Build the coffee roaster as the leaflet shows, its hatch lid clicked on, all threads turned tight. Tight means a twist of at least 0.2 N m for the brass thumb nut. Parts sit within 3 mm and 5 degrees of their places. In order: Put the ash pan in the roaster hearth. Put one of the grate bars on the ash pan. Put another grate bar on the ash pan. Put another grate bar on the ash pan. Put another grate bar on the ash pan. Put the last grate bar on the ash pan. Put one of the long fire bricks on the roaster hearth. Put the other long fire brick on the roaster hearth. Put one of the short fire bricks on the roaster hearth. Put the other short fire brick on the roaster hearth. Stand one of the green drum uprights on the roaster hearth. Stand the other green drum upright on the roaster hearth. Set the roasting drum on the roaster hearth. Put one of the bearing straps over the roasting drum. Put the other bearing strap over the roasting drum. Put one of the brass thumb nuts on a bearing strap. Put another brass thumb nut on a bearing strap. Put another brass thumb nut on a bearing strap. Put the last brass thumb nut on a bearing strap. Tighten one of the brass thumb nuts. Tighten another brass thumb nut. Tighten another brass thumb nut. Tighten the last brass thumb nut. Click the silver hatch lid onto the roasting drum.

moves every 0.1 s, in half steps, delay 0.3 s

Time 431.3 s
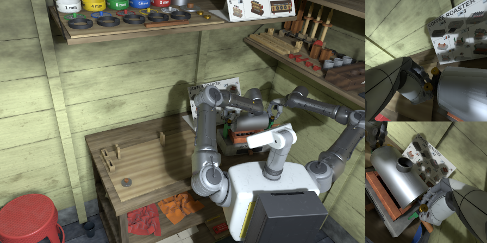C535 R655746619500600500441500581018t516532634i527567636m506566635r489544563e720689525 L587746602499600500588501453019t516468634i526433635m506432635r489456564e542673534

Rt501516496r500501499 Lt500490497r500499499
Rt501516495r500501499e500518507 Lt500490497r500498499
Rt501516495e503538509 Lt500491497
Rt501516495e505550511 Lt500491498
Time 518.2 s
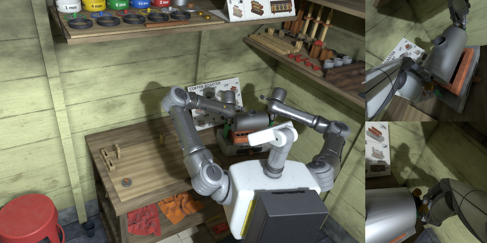C535 R655747618500600501555499583020t515531634i526568636m507567636r489547560e708715540 L586747602501600500466501406020t516468634i526430636m507433635r489453560e504674528

Rt499495500i499506499m501507499r500498505 Lt499505500i500495499m500493499r500502505
Rt499497501m501507499 Lt499503500i500497499m500493499r500503507
Rt500500501i500503500m500503499r500499506 Lm500496500r500503507
Rt500501500r500499506 Li500501500m500500501r500501506
Ri500500501r500499506 Lr500500504
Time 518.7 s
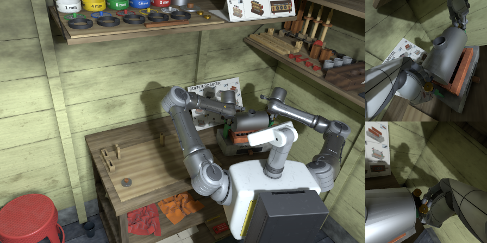C535 R655746618500600501555499583030t515527634i526572635m507573635r489545562e708715540 L586747601501600500466501406029t515472634i526426635m507428635r489454563e504674528

Ri500499500 Lr500500503
Rm500499501
Rr500500501
R498498496500498500500m500501500 Lm500501500
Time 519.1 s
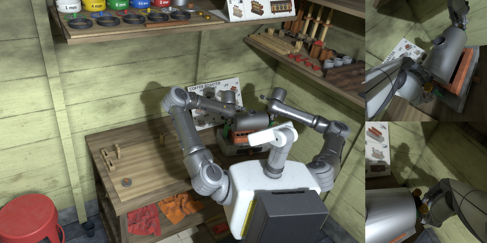C535 R655747618500600501555499583031t515528634i526574635m507575635r489544569e708715540 L586747601501600500466500406030t515472634i526426635m507426635r489456570e504674528

R497496498500494500500t500504499i500498499m500499499 L498498499500496500500t500495499i500502500m500503499r500500499
R498496499500476500500t500500501i500499500m500499500 L498498499500472500500t500500501i500499500m500501500r500500501
R500498497500446500500t500502500m500498500 L500500497499432502500t500496499i500502499m500502499r500500499e551488514
R502498497500424500500t500506499i499498500m500497499r500500498 L501498496499404502500t500502500i500500501m500499500r500500501
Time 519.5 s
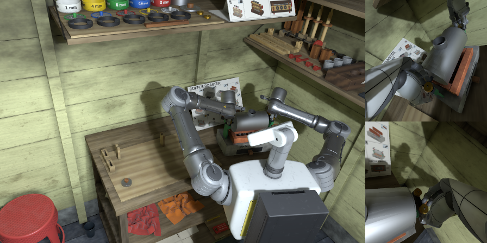C535 R654747618500600500554500584030t515528634i526573635m507574635r489544571e708715540 L586747602501600500467500406029t515472634i526427635m507427635r489456571e504674528

R504498498500414500500t500499500i500501500m501500500r500500501 L501498498502392501500t500501500e602484522
R501498498500412500500t500498500i500501500m500501500r500500501 L501498498502390501500i500500501
R500496497500414503500 L498498499499390502500
R498496499500414503500 L497498498499392502500e617516518
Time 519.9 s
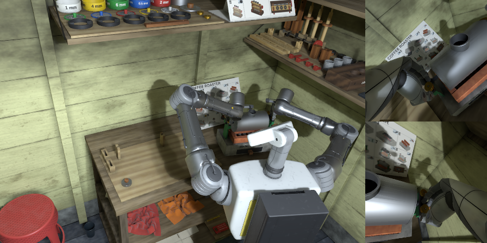C535 R655747618501600500506500600024t515531634i525571635m507572635r489544570e717714533 L586747602501600500530500404027t515471634i526427636m507428635r489456571e518671531

R498496499500412503500 L498498496499392502500
R497496498502430501500 L501496496500412503500
R497496498502464501500 L501498496499454502500
hold
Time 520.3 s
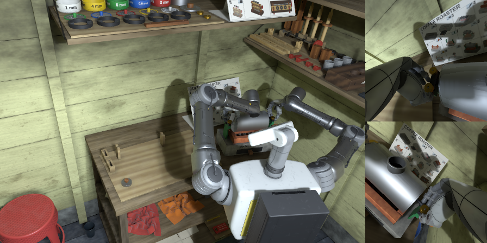C535 R655747618501600500444501583029t515528634i526573635m507573635r489544572e722713529 L586747602502600500590499456028t515472634i526428636m507428635r489456571e541673535

hold
hold
hold
hold
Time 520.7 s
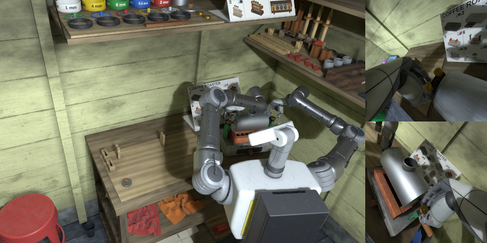C535 R655746619500600501431500573029t515528634i526573635m507573635r489544572e721713529 L586747602501600500597499475028t515472634i526428636m507428635r489456571e546675536

R500500500 L498500499
R500500497
hold
hold
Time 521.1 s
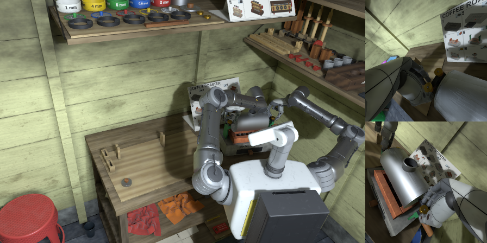C535 R655747619500600500431500573029t515528634i526573635m507573635r489544572e721713529 L586747602501600500597499475028t515472634i526428636m507428635r489456571e547675536

hold
R498498499 Lt500499500i500503499m500501500
L500498497t501495500i500506499m500504500
Li500506500
Lt501495500m500504500
Lt500501500i500499500m500504500
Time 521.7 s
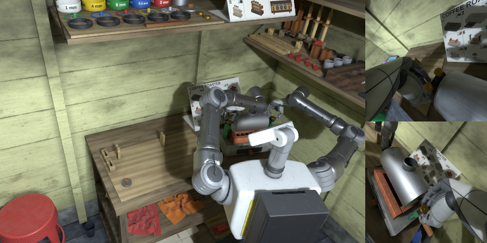C535 R655747619500600500432500573029t515528634i526573635m507573635r489544572e721713529 L586747602501600500597499475027t515472634i526429635m507428635r489456571e547675536

L498498496m500504501
Lt500495499i500504499m500501500
Lt502483496i499510498m500505497r500500498
Lt502480494i498511497m500507496r500500497
Lt502479494i498512497m499509496r500500497
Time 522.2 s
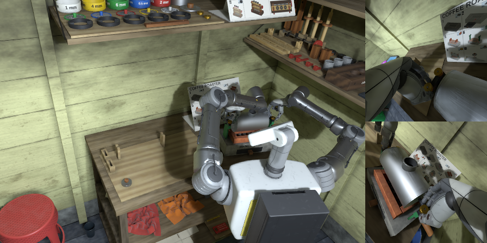C535 R655747619500600500431500573029t515528634i526573635m507573635r489544572e721713529 L586747602501600500597499475021t515470634i526432635m507433636r489456571e547675536

L497498498500502500500t502478493i498513496m499509496r500500497
L497498498500516500500t502478493r500500497
L498498496502534501500t502478492r500500497
L498498496500542500500t502477492i497513495r500500497e471486497
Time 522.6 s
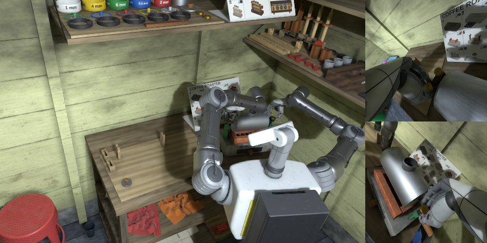C535 R655747619500600500431500573029t515528634i526573635m507573635r489544572e721713529 L587747602501600500597499475018t516467634i526433636m506434635r489456569e547675536

L497498498500544500500t502477492r500499497
L500498497500544500500t502475491i497515494m500510495r500499497
L500498497501542498500t502473489i497518493m500511495r500499497
L498496499501528498500t502472489
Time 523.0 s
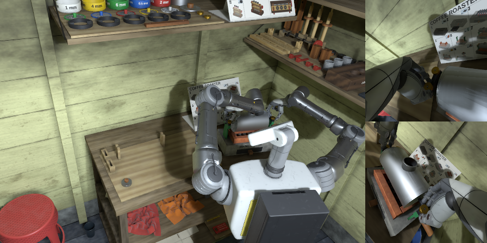C535 R655747619500600500431500573029t515528634i526573635m507573635r489544572e721713529 L586747602500600500586500448016t516466634i526433636m506435634r489456564e540672535

Lt502472489i496519493r500499498
Lt502473489
L500498497t502472489m501510496r500498499
L500498497500504500500t501473489
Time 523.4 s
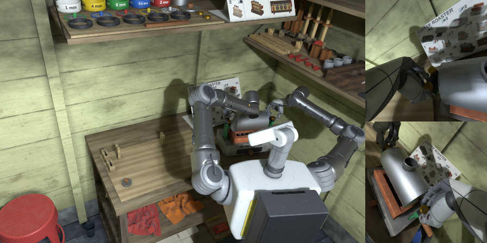C535 R655747619500600500431500573029t515528634i526573635m507573635r489544572e721713529 L586747602500600500574500433016t516465634i527432636m505435634r489455561e534671534

L500498497500516500500t501473489
L498498499500528500500t501473489i497520492
L498498499500534500500t501473489i497521492
L497498498500536497500t500475491i496520493m501505498e469498495
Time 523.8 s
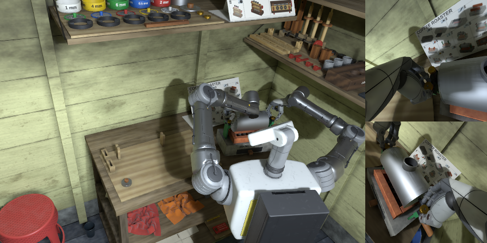C535 R655747619500600500431500573029t515528634i526573635m507573635r489544572e721713529 L586747602500600500571501430016t516465634i526431636m505436634r489453560e533671534

L498498496500534497500t499481493i496518493m501501499
L500498497500532500500t500478492i496520493
L500498497500522500500t500475490i497522492m500502499
Lt500474489i497523491
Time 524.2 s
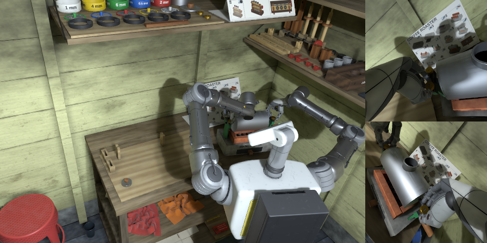C535 R655747619500600500432500573029t515528634i525573635m507573635r489544572e721713529 L586747602500600500554500416013t516465633i526431636m506439633r489453560e527670533

Ri500501501 L501498498t500474490
Lt500474490i496524491
Rt500501501 Lt500474490
L501498498500512500500t500474490
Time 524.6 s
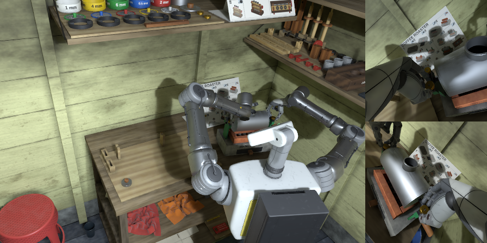C535 R655747619500600500432500573029t515528634i525573636m507573635r489544572e721713529 L586747602500600500543500410013t516464633i527431636m506440633r489453560e523670532

Ri501500500 L501498498500526500500t499474490
L501498498501532498500t499474490m501501500
Rt500502499 L501498498501536498500t499474490i497525490m501500500
L501498498498536499500t499474489m501499500
L505498496498536499500t499474489
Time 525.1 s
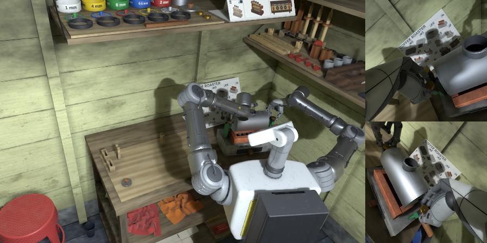C535 R655747619500600500432500573029t515528635i525573636m507573635r489544572e721713529 L586747602500600500532501405013t516464633i525430636m506440633r489453560e519671532

L508498496501526498500t499476490i497522492m500505496e485504497
Ri500502499 Lt499476491e496502499
Lt499476491
L509498497498502499500t498476490i498523491m499500500
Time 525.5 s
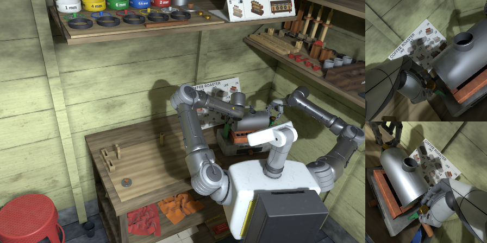C535 R655747619500600500432500573029t515528634i526572636m507573635r489544572e721713529 L585747602500600501508501400012t516463633i525431636m507440633r489453560e512672530

Ri501503500 Lt498476490m500499501
Ri501503501 Lt498476490
Lt498478492i497520493m500501500
Rt500502499i501504501 Lt499490497i498509497
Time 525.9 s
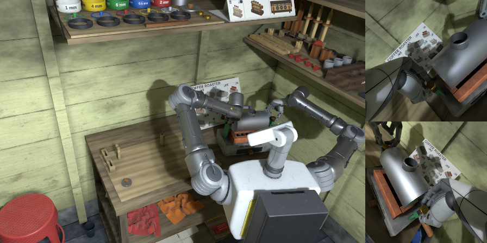C535 R655747619500600500432500573028t515528634i525572635m507573635r489544572e721713529 L585747602500600501506501400010t516463633i525431636m506444630r489453560e512672530

Ri501503501 Lt500501500i499500500m500500499
Li500499500m500499500
Lm500498500
L505498496t500499499i501500499
Rt500502500i501501500 Lt500501500i501499500m500497501
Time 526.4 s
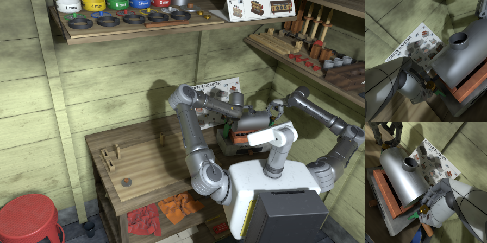C535 R655747619500600500432500573029t515529634i526574636m507573635r489544572e722713529 L586747602500600501505501400014t516466634i525429636m506444630r489453560e512672530

Lt499505500i500496500m500490502r500501502
Lt499506500i500496499m501484504r500502505
Ri500501500 Li500498499m501480505r500501506
Rt500501500 Lt500502500i500501499m501482505r500501506
Ri499499500 Lt500501501m501493503r500501505
Rt500499501i499498500 Lt500500501m500501501r500502504
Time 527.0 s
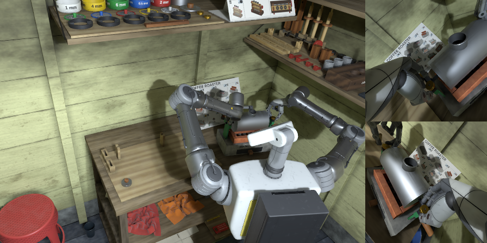C535 R655747619500600500432500573028t515529634i526574636m507573635r489544572e721713529 L586747602500600501505501400026t515471633i526425635m506432632r489455563e513672530

Rt500499500 Lm500503501r500501503
Rt500499500 Lm500503500
Lr500500501
Lm500503500
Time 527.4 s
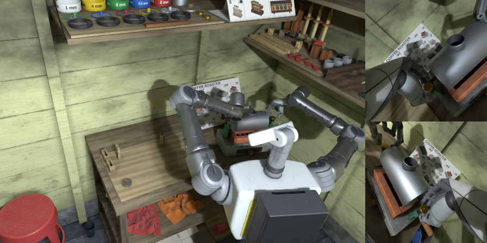C535 R655747619500600500432500573028t515529634i525573636m507573635r489544572e721713529 L587747602500600501505501400032t515473634i526426635m507424636r489456570e512672530

L498498496500498500500t500499500i500501501
L498498496500494500500t500496499i500501500m500503499
L498498499500480500500t500499500i500501500m500500499
L498498499498442499500
L498498499498408499500e592494518
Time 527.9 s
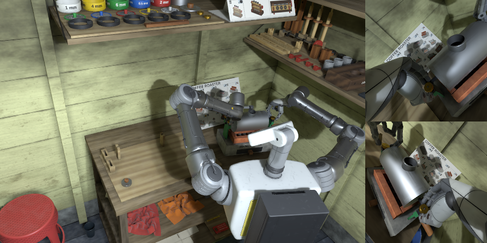C535 R655747619500600500431500573028t515529634i525573636m507573635r489544572e721713529 L586747602500600501506501400029t515472634i526426636m507427636r489456571e513672530

L500498497500392500500t500501500
L500496497500390503500
L498498496500390503500e618528516
L498498496499404502500
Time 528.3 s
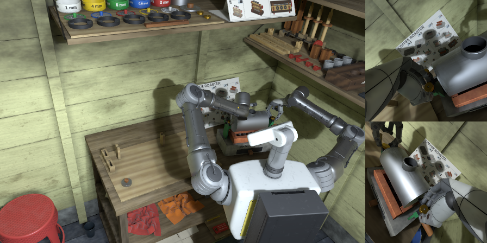C535 R655747619500600500432500573028t515528634i525573636m507573635r489544572e721713529 L586747602501600500544499410028t515471634i526427635m507427635r489456571e523670532

L498498496499446502500
hold
hold
L498498496
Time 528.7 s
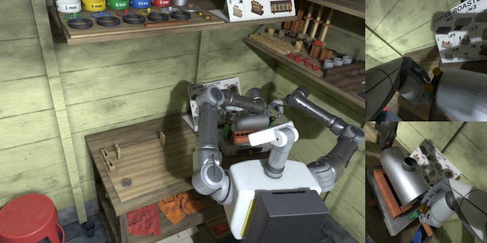C535 R655747619500600500431500573028t515528634i525573636m507573635r489544572e721713529 L586747602501600500596499472029t515472634i526427635m507427635r489456571e546675535

L500498497500498500500
hold
L500498497t501496500i500503500m500503500
L500498497t501495500i500504500m500504500
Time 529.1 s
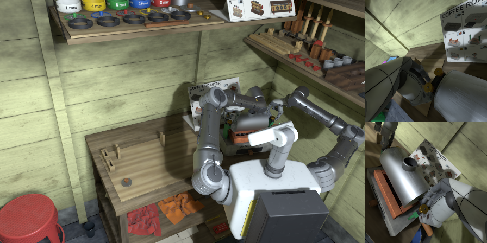C535 R655747619500600500431500573028t515528634i525573636m507573635r489544572e721713529 L586747602501600500597500475029t515472634i526427635m507427635r489456571e547675535

L500498497i500504500m500504500
L500498497502502501500t500501500i500504500m500504500
L498498496502518501500i500505500m500504500
L498498496500538500500i500499500m500504500
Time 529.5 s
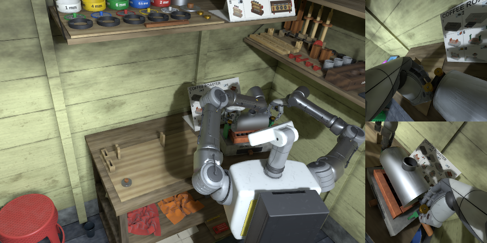C535 R655747619500600500432500573028t515528634i525573636m507573635r489544572e721713529 L587747602501600500597499476023t515469634i526430635m507430635r489456571e547676536

L497498498500550500500m500504500e459486496
L498498496501554498500m500505500
L500498497501538498500t501490498i499506499m500503499
L500498497498516499500t502479494i498512497m499506496r500500497
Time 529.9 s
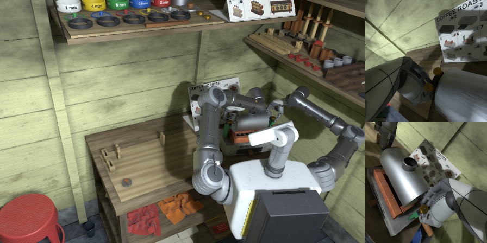C535 R655747619500600500431500573029t515528634i525573636m507573635r489544572e721713529 L587747602500600500591500458022t515471634i526431636m507434635r489456571e541673535

Lt503470490i498516496m499510494
L500498500501500498500t502477492i498512496m499509495r500500497
Lt502479493i498513496m500508497r500500497
Lt502476491i497516494m500509496r500500497
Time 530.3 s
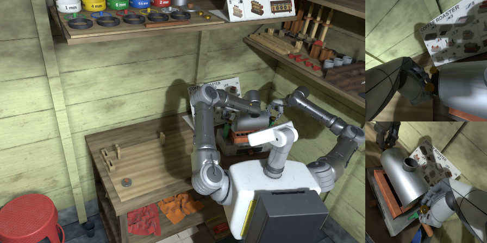C535 R655747619500600500432500573029t515528634i525573636m507573635r489544572e721713529 L587747602500600500579500438018t515468634i526432635m506436634r489456570e537672534

L497498498500500500500t502474490r500500497
L500498497500506500500t502471489i497518494m500510495r500499497
L500498497500520500500t502471489r500499497
L498498499500530500500t502472489r500499497
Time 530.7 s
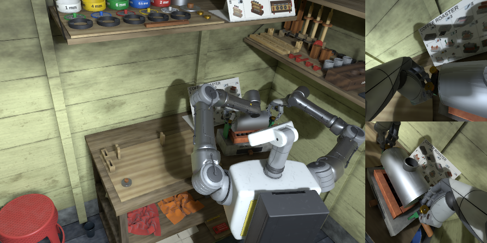C535 R655747619500600500432500573029t515528634i525573636m507573635r489544572e721713529 L587747602500600500579500438016t516467634i526432636m506437634r489456566e536671534

L498498499500532500500t502473489i497519493e475498497
Rt500501500 L501498498501534498500t502473489m499509496r500499498
L501498498501534498500t502474490i496519493m499508497
L501498498500528500500t501474490r500499499
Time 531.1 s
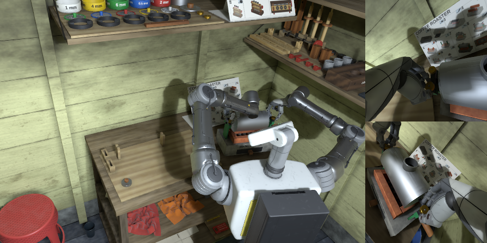C535 R655747619500600500432500573029t515528634i525572636m507573635r489544572e721713529 L586747602500600500568500426014t516466633i526432636m507439633r489455562e531670534

Rt500502500i501501499 Lt501474490m500506497r500499499
L501498498500504497500t501474490i497520492m500505497
L501498498500502497500t501474490
Lt501474490
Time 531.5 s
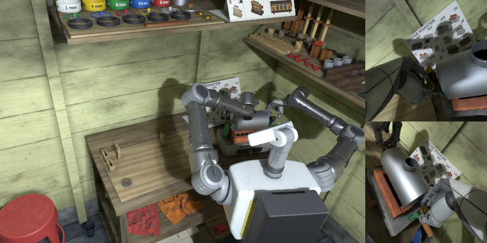C535 R655747619500600500432500573029t515528634i525572636m507573635r489544572e721713529 L586747602499600501551501414013t516465633i525431636m506441633r489454561e526670533

Ri501502501 L500498497500500500500t501474490
Lt501474490
Lt500474490m500504498
L498498499t500474490
